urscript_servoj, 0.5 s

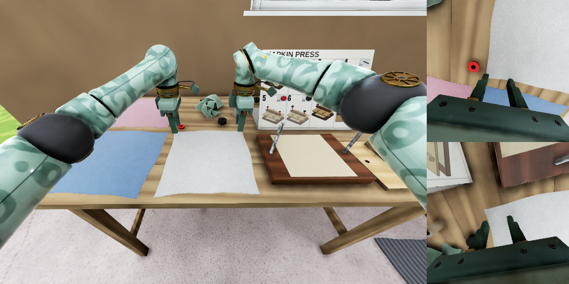R joints 121 12 -101 51 -112 111 -86, 688 -124 54, -1 0 -100, -100 4 1, 40. L joints 107 7 -67 45 122 -133 -7, 694 114 50, -2 0 -100, -100 3 2, 40. Torso joints 142. Base. Head -3 41. Camera 248 -4 358, 75 -4 -66, -5 -100 0
servoj([2.1044, 0.2064, -1.7550, 0.8826, -1.9607, 1.9440, -1.5054]) # right
rq_move(162) # right
servoj([1.8694, 0.1277, -1.1705, 0.7917, 2.1212, -2.3166, -0.1295]) # left
rq_move(161) # left
set_torso([0.142])
set_base([0.000, 0.000, 0.0000])
set_head([-0.0498, 0.7208])

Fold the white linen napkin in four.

servoj([2.0725, 0.1883, -1.7582, 0.8332, -1.9625, 1.9133, -1.5257]) # right
servoj([1.8558, 0.0967, -1.1587, 0.7232, 2.0438, -2.2602, -0.2043]) # left
set_base([0.000, 0.000, -0.0001])
